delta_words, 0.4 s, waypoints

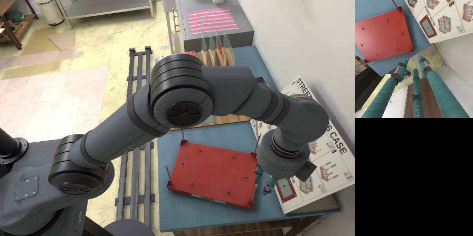R 188 644 265, -1 100 0, 98 1 21, 36. Base. Camera 875, -8 77 63, 99 10 0

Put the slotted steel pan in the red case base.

R away 1 tipaway 0 B500615500
